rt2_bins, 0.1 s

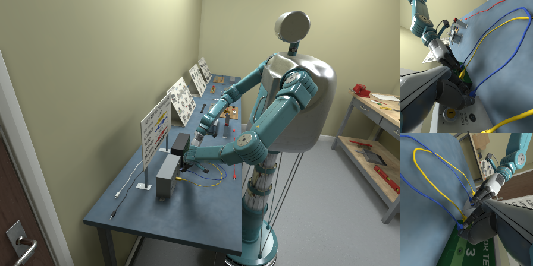R 448 39 58, 45 3 -89, 9 99 8, 0, tips 17 38 124, 16 57 125, 7 45 63. L 455 175 58, 41 -7 -91, 2 100 -7, 0, tips 15 -37 124, 16 -57 125, 6 -45 63. Base. Camera 321 1072 770, 6 -88 -48, -99 -12 8

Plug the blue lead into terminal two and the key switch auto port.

0 129 128 128 128 128 128 255 128 131 126 129 125 125 128 128 128 129 128 128 128 128 128 255 128 125 125 129 131 125 128 128 128 128 128 128
